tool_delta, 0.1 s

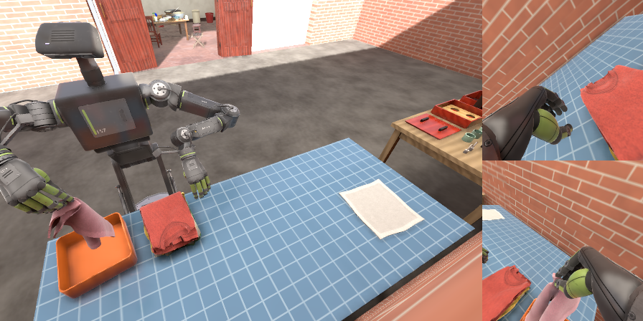R -446 451 344, 34 93 12, 69 -16 -71, 0, tips 16 37 125, 21 52 126, 3 49 124, -13 47 121, -28 49 109. L -176 675 546, 8 99 -15, -45 17 87, 26, tips 15 -26 124, 21 -67 125, 4 -68 125, -13 -68 121, -28 -70 109. Base. Camera 1607, 0 68 74, 100 0 0

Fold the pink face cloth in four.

R507508494498501499500t503532485i498479491m501493497r500500500l500501500 L500500500500500500499t500501500i500500500m500500500r500500500 B500500500
